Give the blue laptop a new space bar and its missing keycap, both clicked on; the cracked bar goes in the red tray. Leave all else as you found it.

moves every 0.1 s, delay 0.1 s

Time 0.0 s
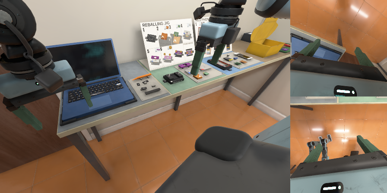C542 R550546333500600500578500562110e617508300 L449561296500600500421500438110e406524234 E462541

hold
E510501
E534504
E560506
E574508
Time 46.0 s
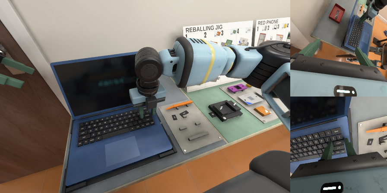C544 R502591315500600500595500532037e579536312 L409553323567571522547482414110e377531235 E481544

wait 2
R500498499
R500496499
R500494499
R501494499
hold
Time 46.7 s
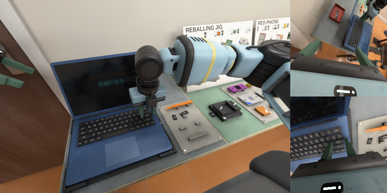C544 R502590315500600500595500532037e580535312 L409553323567571522547482414110e377531235 E481544

hold
R500500500500500500463
hold
hold
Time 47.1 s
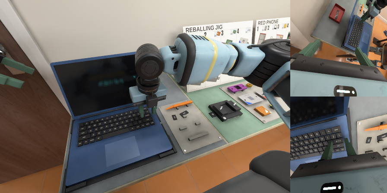C544 R503589314500600500595500532025e580535312 L409553323567571522547482414110e377531235 E481544

hold
hold
hold
R500501500
R500505500
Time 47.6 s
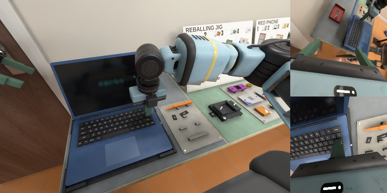C544 R503589314500600500595500532000e580535312 L409553323567571522547482414110e377531235 E481544

R500510500
R500512500
R500512500
R500511500
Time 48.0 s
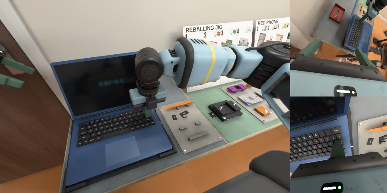C544 R502592315500600501595500532000e580536312 L409552323567571522547482414110e377531236 E481544

hold
hold
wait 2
R500501500
R502489500499500500540
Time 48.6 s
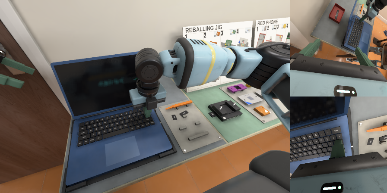C544 R502592315500600501595500532000e579536313 L409553323567571522547482414110e377531236 E481544

R511475497500500500540e512484496
R523468493500500500540
R535473490500500500540
R545484487499500500540
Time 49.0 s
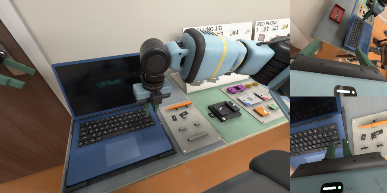C544 R509583313500600501595500532036e589532310 L409554323567571522547482414110e377532236 E481544

R548486487500500500540
R549487486500500500540
R547487486499500500538
R544488488
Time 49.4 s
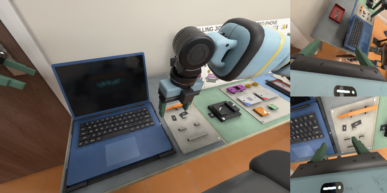C544 R530577307499600501595501532094e609532301 L409554323567571522547482414110e377531236 E481544

R535490491
R524493493
R512497496
R504499499
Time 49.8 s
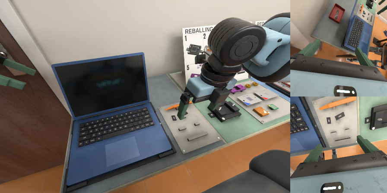C544 R543573303499600500595501532110e619533293 L409554323567571522547482414110e377531236 E481544

hold
hold
hold
hold
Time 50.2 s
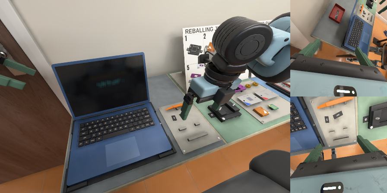C544 R544573303500600500595500532110e619533293 L409554323567571522547482414110e377531235 E481544

hold
hold
hold
hold
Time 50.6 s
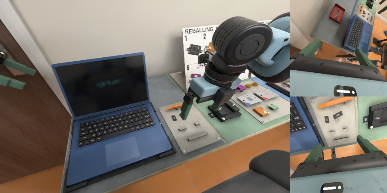C544 R544573303500600500595500532110e619533293 L409554323567571522547482414110e377531235 E481544

hold
hold
hold
hold
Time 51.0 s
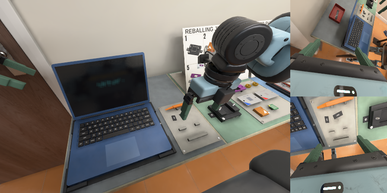C544 R544573303500600500595500532110e619533293 L409554323567571522547482414110e377531236 E481544

done
